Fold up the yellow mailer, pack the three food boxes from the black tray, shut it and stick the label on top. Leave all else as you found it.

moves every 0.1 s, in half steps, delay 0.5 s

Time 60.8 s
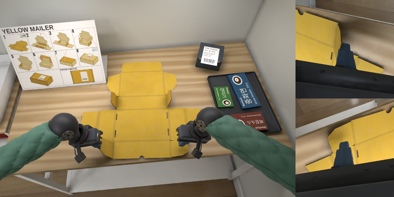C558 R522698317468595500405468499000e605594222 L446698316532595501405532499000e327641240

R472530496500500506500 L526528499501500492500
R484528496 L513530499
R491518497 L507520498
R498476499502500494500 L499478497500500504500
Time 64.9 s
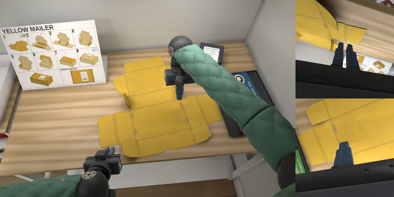C558 R526681358502595468400500491000e577607261 L457684310503573568401509495008e332639245

R551558461514496503500 L494534500458498486500
R525560477506498500500 L494532500458498486500
R509550488 L494528500464498489500e523500507
R497526497 L494516498477498493500
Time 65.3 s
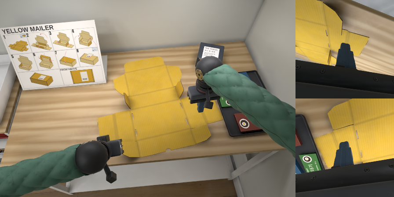C558 R547685345501599489401499483000e598594241 L460686314509590543402515489000e335637248

R499506497
hold
hold
hold
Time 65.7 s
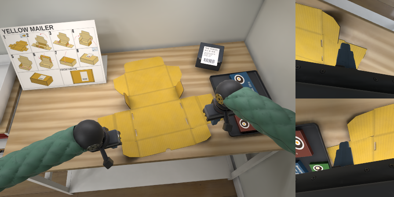C558 R559696337500600500402500479000e605588231 L459693315517597514404520482000e338639247

R499514497 L506514500
R499530497 L512530502
R497534497 L513536500
R498524499 L509526499503500499500
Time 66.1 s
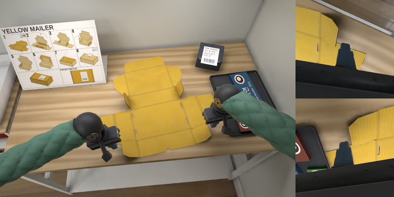C558 R559700337500600500402500479000e604590231 L458696315520598504404520479000e339639247

R494514498 L507514498
R491506495 L507504498
R488500493 L511498500
R485498494500500504500 L513498500
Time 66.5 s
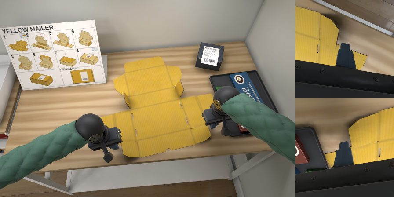C558 R558703337500600500402500479000e603592231 L460699316520598504404520479000e341640247

R487496495498500516500 L510498502501500492500
R491492497493500531500 L506498500504500484500
R487488495490500539500 L504500500505500481500
R483482494492498540500 L506498500505500481500
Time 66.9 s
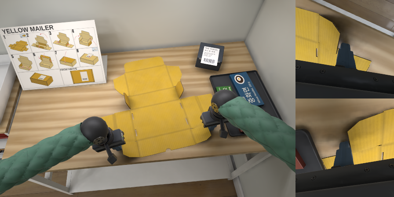C558 R558707337500600500402500479000e601595231 L462703316520598505404521479000e343641246

R481474493494498532500 L509492499
R483466494497500520500 L511482500e510496512
R479464492497500509500 L516474502e518490520
R473466492499500504500 L520474503e526490521
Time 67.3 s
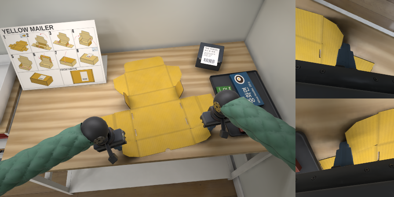C558 R556707336490599498403490479000e601595230 L463703316525597506406526480000e343642245

R467470492 L528474504e535492520
R462476488 L534478506e543492522
R456482486503500493500 L540484506498500506500e556486532
R454488487503500486500 L544488508497500514500
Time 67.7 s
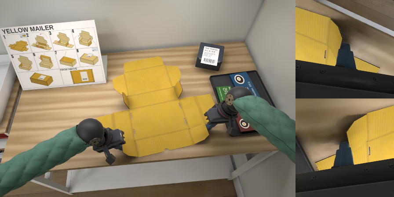C558 R553703336468594493408467480000e602595229 L465702317533594507408534480000e341644242

R445492486504500482500 L552490511496500518500
R445496486504500484500 L553494511496500516500
R444508485 L552506509
R447518487 L548518507
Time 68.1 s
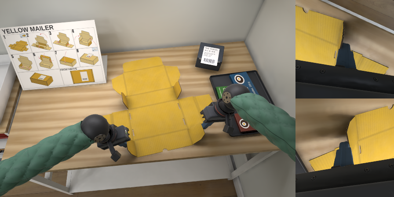C558 R547697334466594493408466480000e603593228 L471698318533594508408534480000e345642245

R460528487499500504500 L535526504501500496500
R472528490498500506500 L524526505503500493500
R483528494498500506500 L512528502
R491518497499500502500 L506520500
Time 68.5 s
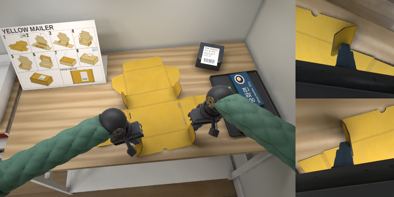C558 R537696332477597495405476479000e602594230 L481697320523597505405524479000e359638252

R501476498502500494500 L497478497500500504500e513486518
R509432499504500489500e517464513 L489432494498500510500e505472532
R522402504506500485500 L477402493496500516500e498462540
R531404509503500482510 L466406489497498518510e493464536
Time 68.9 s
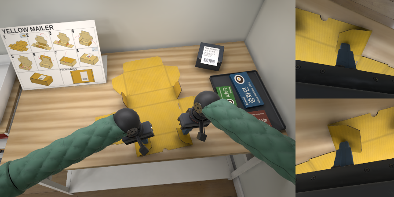C558 R528701330476597495405475479000e599600231 L489702322524597505405525480000e368639252

R520426531496500482508 L470434484512498519509
R503454555487498482514 L482466480525498520515
R493472570483498483500 L491486478530498522500
R492476574480498484509 L493490478533496521513
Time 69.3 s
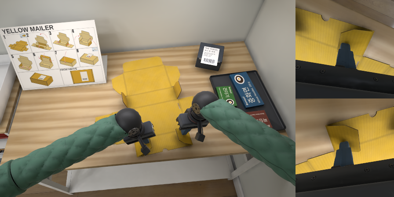C558 R528698330478597495405478479000e600598231 L489699322522597505405522480000e368637254

R493478576481500482500 L494494476533496521500
R492480574481498482506 L492496476534498519506e512490509
R491486571482498485500 L493496478534498517500e511490511
R488494572483500489507 L492498480536498513506
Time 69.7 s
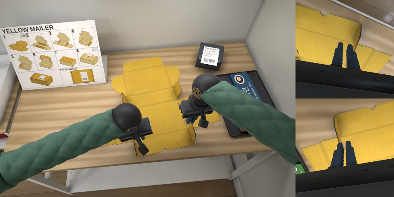C558 R532684337490599493403489479012e600593237 L484686319509599513403511480009e364633259

R485502574481500493500 L496498483537500510500
R487508574481500495507 L495498485539500510505
R488514572482500496500 L495500485539500510500e514496503
R489516570483500494506 L497502486537500510506e516496504
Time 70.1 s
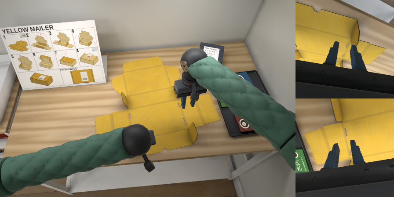C558 R532680352502598479402497479027e587601252 L483685316495593535402503479028e364632260

R488514566485498494500 L497500486538500508500e518496504
R489512558487498495503 L495502485538500508505
R493508547489500496500 L495502485540500508500
R494504534493500497500 L495502485535500509500
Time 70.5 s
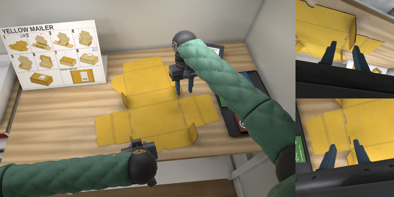C558 R529680368506594466402499479041e570606269 L482685312488580558402500479039e364631260

R496502516 L498500489523500507500
hold
R501498496501500498500
hold
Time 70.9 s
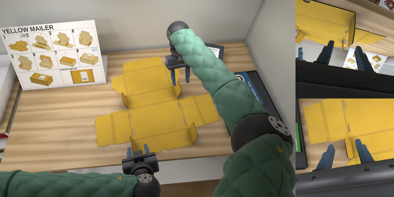C558 R528684382509589455402499479050e551606286 L481686310484561577402501479050e366631260

hold
hold
hold
hold
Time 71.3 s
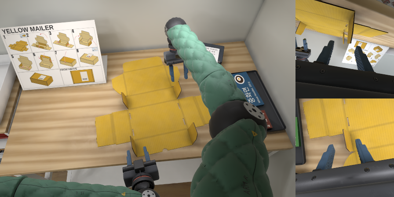C558 R527685387510587451402499479050e543605291 L481687308481547587402500479050e369632260

L498498499
hold
hold
hold
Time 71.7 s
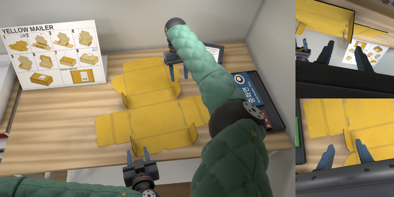C558 R527685387510587451402500479050e542604292 L481687308481547586402500479050e368632260

R504482472507500503463
R513468443518500504460
R530466415526500505460e628506409
R533474401530500507478
R539486395529502509500
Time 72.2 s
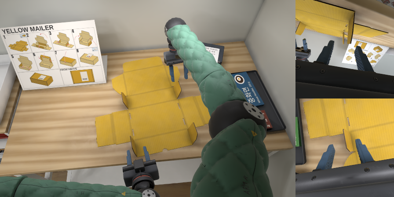C558 R527685387510587451402500479050e542605292 L481687309481547586402500479050e368632260

R540496400529502509500
R541502402529502509500
R542504398530502507500
R544510399529502509500
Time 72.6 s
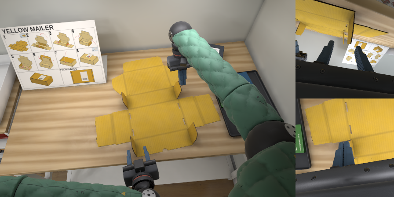C558 R531681375509593463402501478000e561606279 L481687309481547586402500479050e369632260

R543516403526500510500
R531530422516500519500
R517544444504502529500
R506554468496502535500
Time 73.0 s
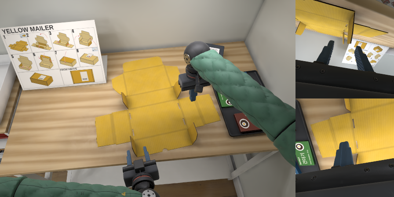C558 R539681355504599483402500479000e586601255 L481687309481547586402500479050e368632260

R497550480494500534500
R468538482495500526500e485534501
R443522481497500514500e480536508
R428502482500500500500
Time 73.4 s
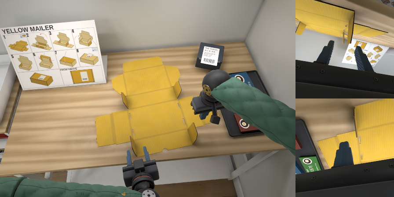C558 R545686338494600498402494479000e603588235 L481687308481547586402500479050e368632260

R427498479501500492500
R434506482
R440520484501500496500
R453530489499500502500
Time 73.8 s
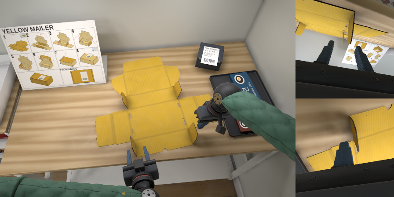C558 R542696334474596495406474480000e604590230 L481687309481547586402500479050e368632260

R469530493500500506500
R481530493500500506500
R491520495
R503478497500500494500
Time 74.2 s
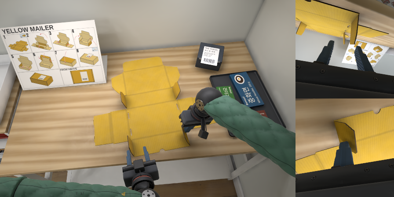C558 R529697331477597495405477480000e601595232 L481687309481547586402500479050e368632260

R515430501502500488500
R530400507504500484500
R538402512503500482510
R527422542493498478500
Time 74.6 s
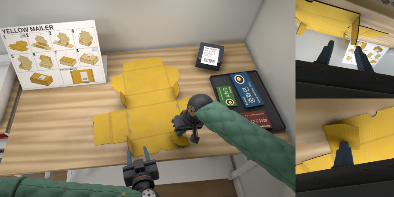C558 R523703330474597495406474480000e598602232 L481687309481547586402500479050e368632260

R506448575482498478518
R490466596476498478500
R488472600476498478510
R487480604475498480500
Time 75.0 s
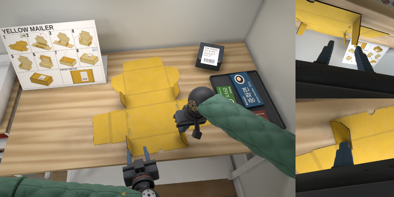C558 R527691331482598496404482480000e601595233 L481687309481547586402500479050e368632260

R486490600474498484509
R484500599474498488500
R484510599476500491508
R485518597477500493500
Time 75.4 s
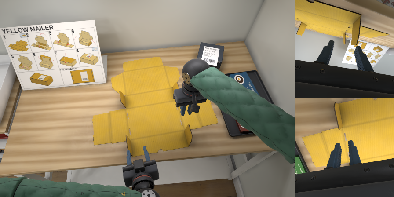C558 R529681346497599485402494480027e594598244 L481687309481547586402500479050e368632260

R484520588477500493505
R486516572482498496500
R487510553487498495500
R495502526
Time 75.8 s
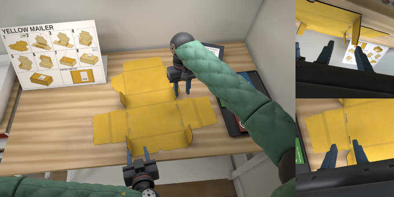C558 R527680367506594467402499480045e574606266 L481687309481547586402500479050e368632260

hold
hold
hold
R496516492494502498500 L473496503500504500500e474488512
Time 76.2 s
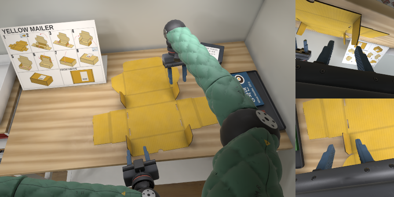C558 R525685385509588453402499480050e548606287 L481687309481547586402500479050e368632260

R493536489490504498500 L450500509500508500500e446482514
R489550483486504497500 L445522527500508500500e452488510
R491550479484504496500 L462544539e478498501
R493544478486504497500 L481548540500502500500e503504497
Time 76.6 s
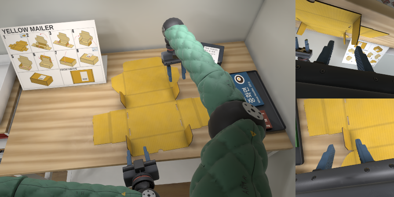C558 R525685387510587451402500479050e542605292 L481687308481547586402500479050e369632260

R497532480490502498500 L493540531e510504495
R499516485 L498522516e511502498
hold
hold
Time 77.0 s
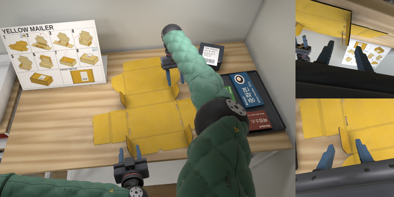C558 R524693385510583444402500482050e535606295 L473690312485547587401500483050e360630261

R496492492500502500460 L497496497500500500460
R496494492500502500460 L496496499500500500460
R496494492500500500460 L498496499500500500460
R499494491500500500480 L499498497500500500460
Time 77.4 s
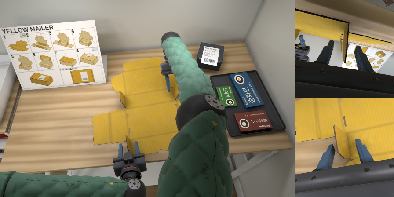C558 R524700383510579439401499483050e525607298 L472697318485547587401500484050e361630261

R499494491 L501498496500500500476
hold
R504496495503498497500 L491500495497498501500
R501494496513498499500 L492498499487498500500
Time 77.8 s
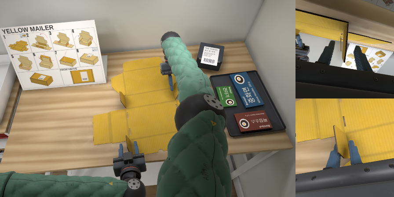C558 R523700383510579439401499484010e524607298 L471697318485547587401500484035e360630261

R502492494523498500500 L493496502477498500500
R504488489531498503500 L496492505468498499500e497490509
R502486488537498503500e590512448 L498490506463496497500e498488510
R501486485539498504500 L498490510461496496500e498488510
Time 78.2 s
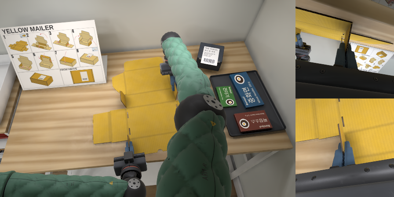C558 R523700383508578438401498485002e524607298 L472697319487546588401501485002e360630261

R499488485538498506500 L498492512462498494500e501490509
R497488484538498506500 L496492516460498494500e503490510
R496490483538498508500 L494494517460498494500e504492508
R490490481538498508500 L490496515460498492500e504492508
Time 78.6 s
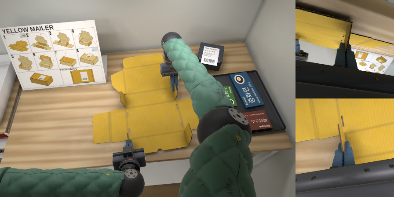C558 R522699382507587450401499485002e537610291 L472696320488560579401501485002e358629262

R482492478538498508500 L480496514462498492500e497492507
R477492476536498507500 L474498512464498493500e495492507
R475494476536498507500 L470500512462498492500
R473494475535498509500 L469500514462498492500
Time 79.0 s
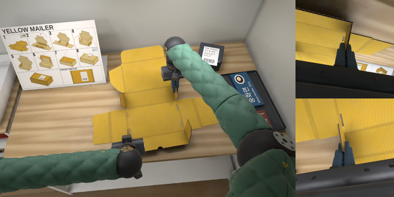C558 R523697379505597475401501484002e557611277 L472695323491580559401500485002e356627264

R473496475535498509500 L470502512462498492500
R475498476536498507500 L470504512462498492500
R473498475536496507500 L470504512464498493500
R473500475536496507500 L470506512463498495500e520492510
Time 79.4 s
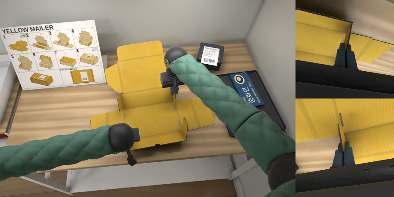C558 R520695375501600501401501485002e571612264 L468695326494594535401500485002e353625265

R473502475536496507500 L471508510462498494500e526490512
R475502476536498507500 L471508510462498492500
R479504477533498508500 L473510509464498493500
R481506476530496507500 L480508508468498494500
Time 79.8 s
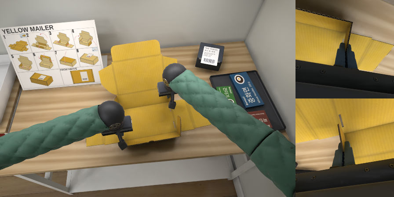C558 R515695372497596527401501485002e580612252 L463695329499600508401500484002e352624265

R491512473516496504500
R496518471 L496502499
R497524469
R496528471
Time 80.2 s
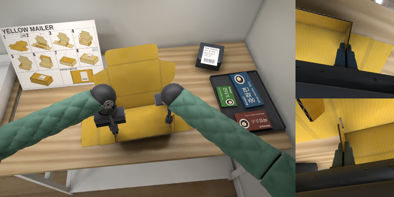C558 R510696368493586551401500485002e585614241 L457697331503598480401500484002e354623266

R496526477 L500500500
R495520485 L500500500500500500500
hold
hold
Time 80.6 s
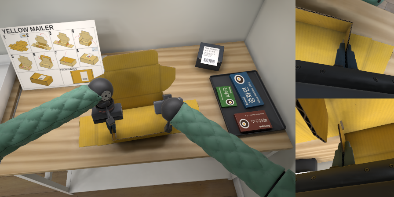C558 R510696364490578562401500484003e587617233 L455698332505595470401500484002e357623267

R495514492494498500500 L500500500500498500522
hold
hold
L501498498
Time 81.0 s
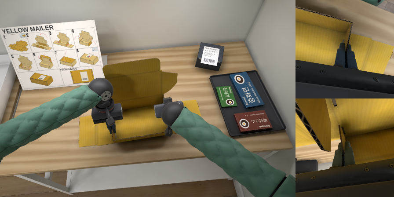C558 R510698362490578562401500484002e587617231 L455698332505595469401500484002e357623267

L500484496508502501500
L498456495523512502500
L495428490537524503500
L495414485544534502500e440462518
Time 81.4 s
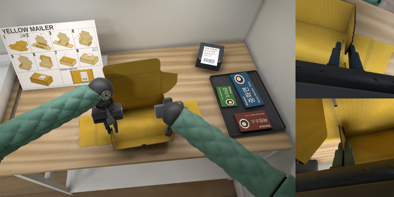C558 R510698362490578562401500484002e587617231 L455698332505595469401500484019e358623267

L496424483539546499503
L497450486522562499500
L500480487506570500505
L500492489500574500500
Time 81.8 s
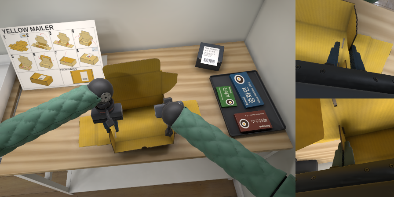C558 R510698362490578562401500484002e588617231 L455693332503598479401500489024e355622267

L498494489500576500500e498466523
L497496486500574500500e498466523
L497496486500572500500e501468520
L497498486498576499500
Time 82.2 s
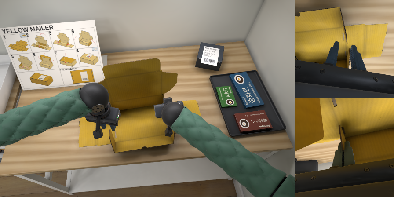C558 R510698362490578562401500484002e587617231 L454681329500600500403500526029e343615271

L499504487498574499503
L497520484500572500500
L497524486500562500500
L497516490500534500500
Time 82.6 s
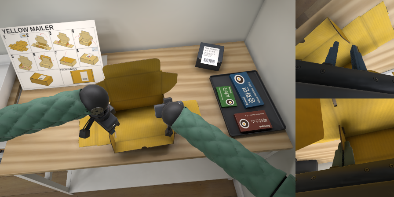C558 R510698362490578562401500484002e587617231 L454680327500600501429500571029e340608274

hold
hold
L499496497500500500500
hold
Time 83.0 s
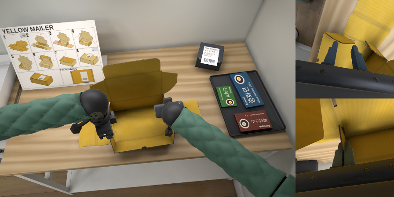C558 R510698362490578562401500484002e587617231 L454683324500600500474500597032e339603277

hold
L496506500500502500500
L493512508500504500500
L492510522
L493502536e520492510
L491504541e522492510
R495514492 L490508545e524496509
